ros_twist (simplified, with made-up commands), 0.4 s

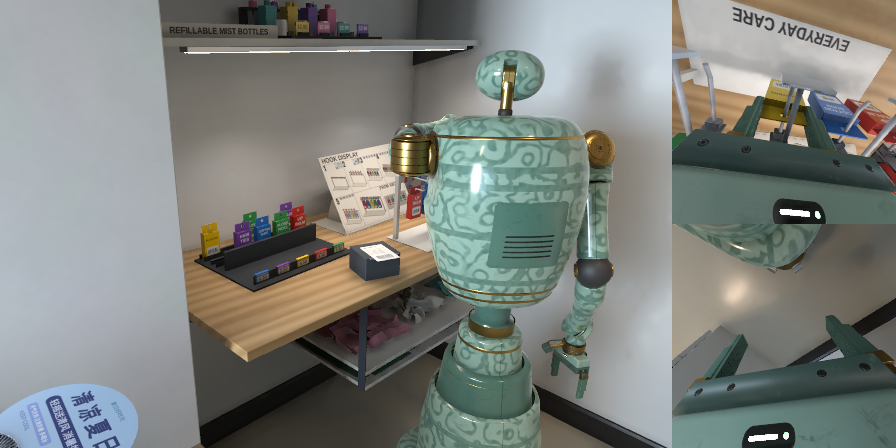R 87 -311 467, 0 0 -100, 98 18 0, 110. L 585 -11 998, 0 1 -100, -62 78 1, 54. Base. Camera -1273 557 1500, 94 -8 -33, -9 -100 1

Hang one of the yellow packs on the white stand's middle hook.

right_twist: {linear: {x: 0.000, y: 0.000, z: 0.000}, angular: {x: 0.00, y: 0.00, z: 0.00}}
right_gripper: {position: 0.110}
left_twist: {linear: {x: 0.006, y: 0.005, z: 0.001}, angular: {x: 0.00, y: -0.01, z: 0.02}}
left_gripper: {position: 0.045}
cmd_vel: {linear: {x: 0.000, y: 0.000}, angular: {z: 0.000}}
